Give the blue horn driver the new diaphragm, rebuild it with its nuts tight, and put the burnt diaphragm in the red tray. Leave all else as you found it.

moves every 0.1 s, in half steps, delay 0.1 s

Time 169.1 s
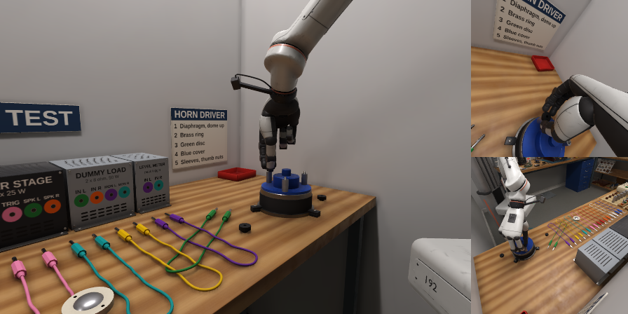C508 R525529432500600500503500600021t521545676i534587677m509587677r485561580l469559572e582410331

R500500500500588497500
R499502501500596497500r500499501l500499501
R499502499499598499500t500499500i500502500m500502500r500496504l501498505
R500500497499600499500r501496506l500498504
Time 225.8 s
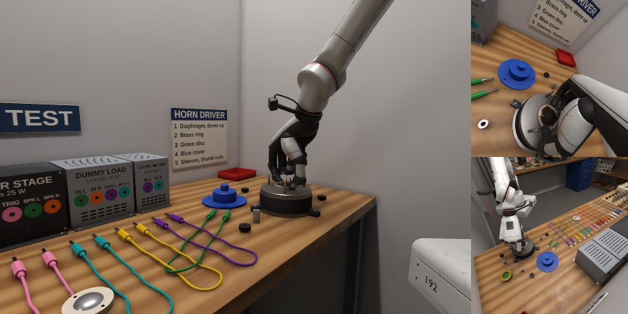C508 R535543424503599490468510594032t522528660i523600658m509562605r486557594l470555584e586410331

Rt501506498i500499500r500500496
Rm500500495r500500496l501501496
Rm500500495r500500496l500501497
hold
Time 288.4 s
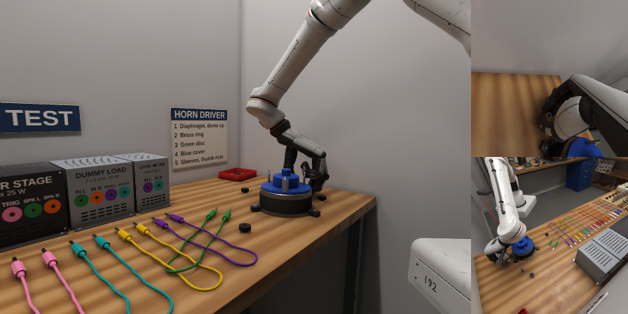C508 R554551451500600500600500503021t521546677i534588679m509588678r486557594l470556584e564434368

hold
Rt500503500i500495500m500497500
Rt500505500i500493500m500495500
Rt500505500i500493499m500495500
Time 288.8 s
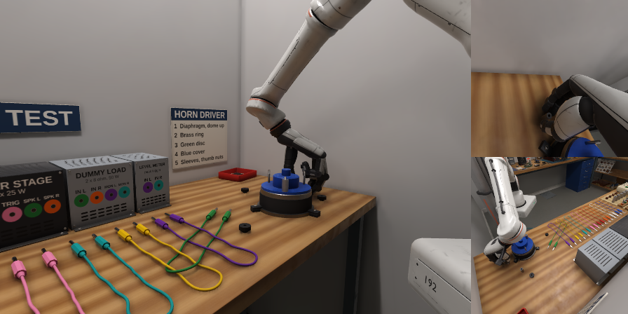C508 R554552451500600500600500503017t521547677i534585679m509586678r486557594l470556584e564434368

Rt500505500i499493499m500495500
Rt500505500i500494500m500495500
Rt500500499i500497500m500495500
Rt500503499i499499499m500499499
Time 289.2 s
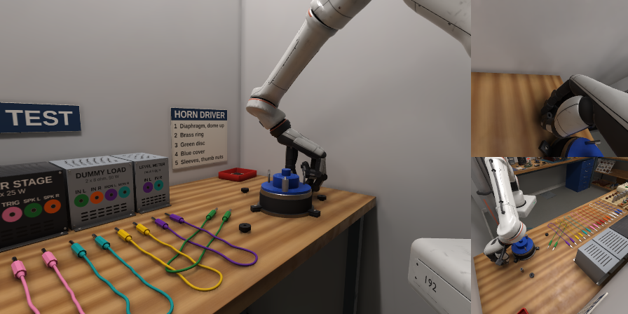C508 R554551451500600500600500503007t521552677i534578679m509580679r486557594l470556584e564434368

Rt501507498i499498499m500498499r500500497l500500498
R501496499t501507499m500500499r500500496l501500496
R501486499t501505499m500499499r500500496
R500474497500502500500m500498499r500500496l501501496
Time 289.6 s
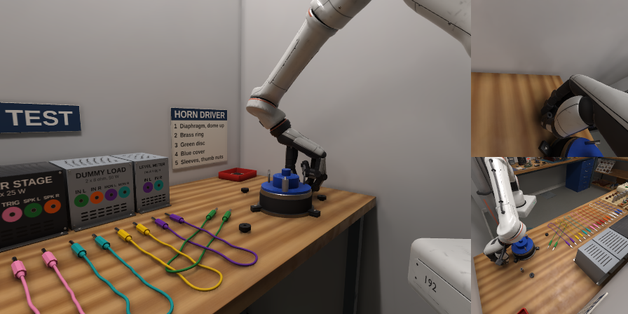C508 R554551451500600500600500503006t521553677i534578679m509581678r486557591l470556581e564434368

R500452497500508500500r500501496
R500434497500514500500
R499422493500526500500r500501497l500501498
R496424487500538500500t501505498i499497498m500497498
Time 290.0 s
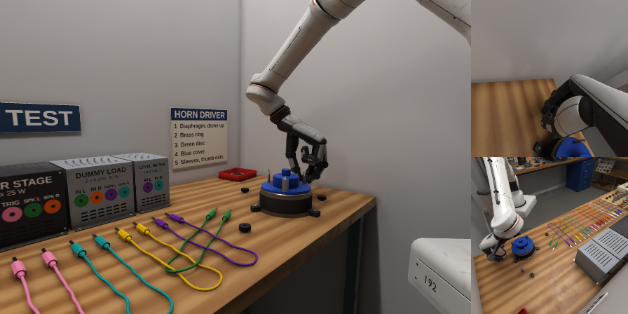C508 R554540450500600500600500495006t521553677i534578679m509581678r486558587l470557578e566431366

R494428479500544500500t501506498r500501497l500501498
R491436470499544499500r499501497l500500498
R488446459499544499500i499497499
R486458447497544500500r499502498
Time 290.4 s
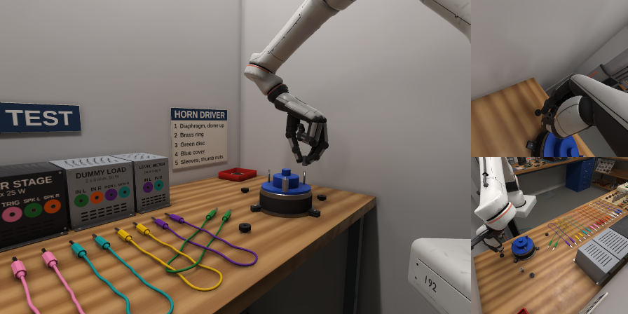C508 R552525445500600501593500463006t521553676i534578678m509580677r486559583l469558575e566431366

R486474436499542501500
R486488433499538501500
R489504439497530500500
R493516452497522500500
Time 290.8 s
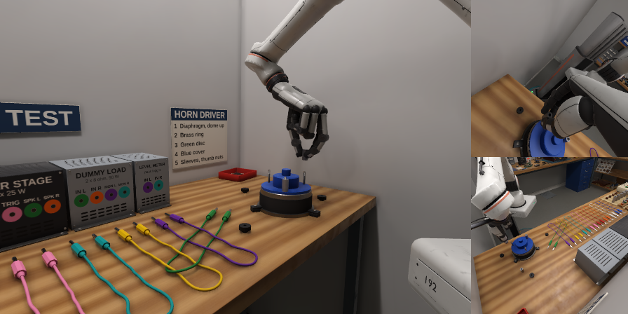C508 R549520432500600501578501437006t521553676i534578678m509580677r485560582l469558575e568427362

R497524470497512500500
R500524489
R500516497500502500500t501505499m500498499l501501499
R501504499500502500500t501504499r500500501l501500500
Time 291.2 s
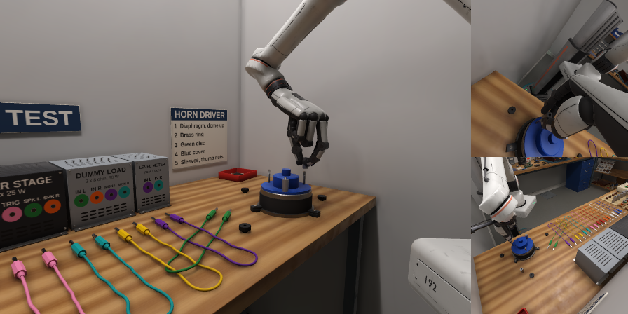C508 R548525427500600500573500432006t521553676i534578678m509580677r485560582l469558575e568427362

Rr500499501l501500501
Rr500499502l501499502
hold
hold
R500498497
